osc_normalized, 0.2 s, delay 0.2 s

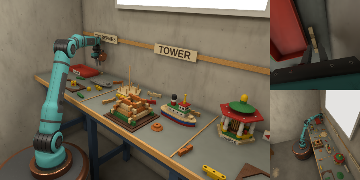R 544 718 90, 7 3 -100, 92 39 7, 21. Base. Camera 155 -1129 636, 36 85 -40, 93 -38 4

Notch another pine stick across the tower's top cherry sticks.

[0.002, -0.002, 0.001, 0.000, 0.000, 0.000, 0.62, 0.000, 0.000, 0.000]
